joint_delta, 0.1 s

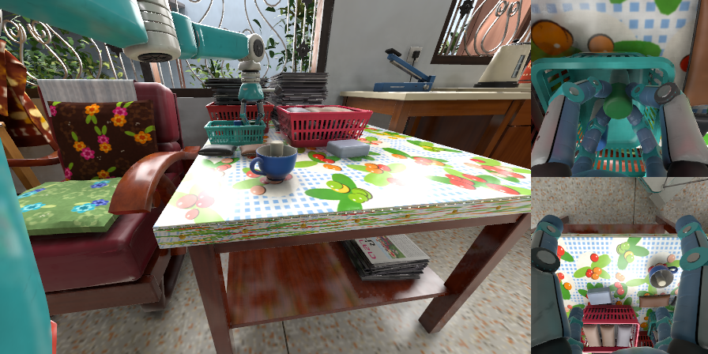R joints 135 34 -77 82 124 -98 -11, 419 5 328, 0 0 -100, 0 100 0, 126, tips 0 -73 123, 72 0 123, 0 72 123, -72 0 123. L joints 82 59 -57 44 83 -92 92, 631 481 68, 1 0 -100, -1 -100 0, 22, tips 0 17 123, 19 0 123, 0 -18 123, -16 0 122. Torso joints 183. Camera 154 56 178, 71 55 -45, 61 -79 0

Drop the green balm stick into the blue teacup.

R500501500501500500500500 L512507504506500483502485t500491496i488500495m500513494r510500495
